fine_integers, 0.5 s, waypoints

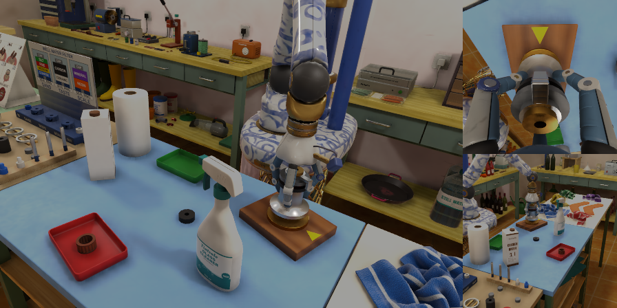R 429 215 91, 0 1 -100, 69 -72 -1, 46, tips 0 -31 146, 28 15 147, -26 15 146. Base. Camera 1020 428 502, -75 -48 -47, -56 82 6
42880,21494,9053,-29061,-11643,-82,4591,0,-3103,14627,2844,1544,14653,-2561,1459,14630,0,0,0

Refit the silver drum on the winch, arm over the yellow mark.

42863,21570,8505,-29055,-11641,-106,3126,100,-807,13723,66,-270,13156,-130,-4,13427,-8,16,0
